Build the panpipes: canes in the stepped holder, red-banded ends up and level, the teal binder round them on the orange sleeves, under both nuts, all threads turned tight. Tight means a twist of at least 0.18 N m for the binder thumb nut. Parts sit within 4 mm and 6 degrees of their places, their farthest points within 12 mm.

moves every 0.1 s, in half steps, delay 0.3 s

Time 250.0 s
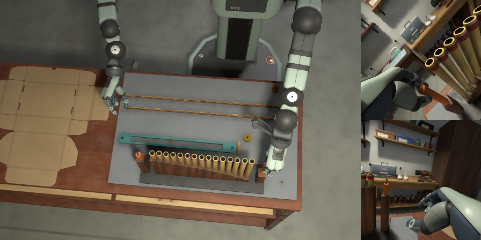C570 R429858386537568437433473431019t513517605i513562605m505536562r492534555e416832503 L552860334490599498511503599011t512474604i520448606m506451605r492464547e579792427

Lt500506500i500493499m500491499r500501502
L504498503t500509500i500490499m500487499r500502505
Lt501506500i500493499m500491500r500502506
Li500497500m500496501r500502505
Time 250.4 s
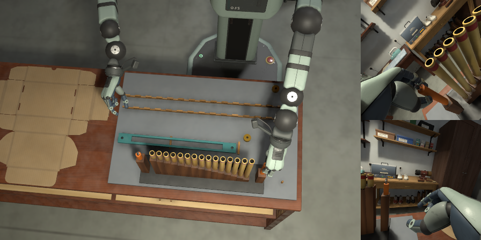C570 R429858386537568437433473431019t513517605i513562605m505536562r492534555e416832503 L552860334490599498511503599015t512475604i519446606m506449605r492464547e579792427

Lr500501504
L506498501
L522490501
L542484503
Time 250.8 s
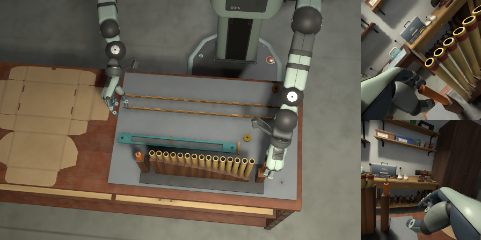C570 R429858386537568437433473431019t513517605i513562605m505536562r492534555e416832503 L552860334490599498511503599031t513482604i520438605m506438605r492466553e579792427

L556480514r500500501
L559480523
L551484529
L539488529
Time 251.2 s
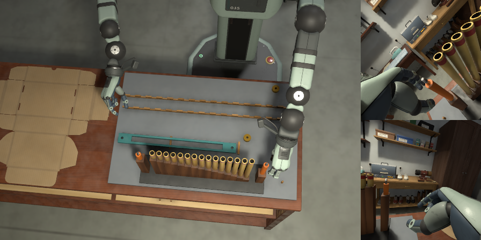C570 R429859386537568437433473431019t513517605i513562605m505536562r492534555e416832503 L558858334490599498511503599031t513482604i520438605m506439605r492467555e581791427

L523492519
L509498508
hold
L502500502502500500500
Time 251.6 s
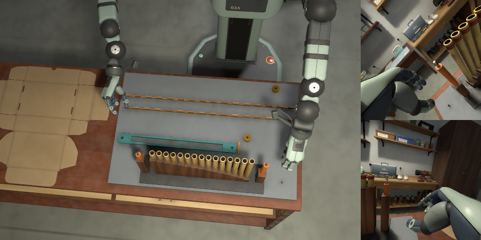C570 R429858386537568437433473431019t513517605i513562605m505536562r492534555e416832503 L568855340490599498511503599031t513483604i520438605m506439605r492467556e587783431

hold
hold
hold
Lt500503501i500496501m499504498
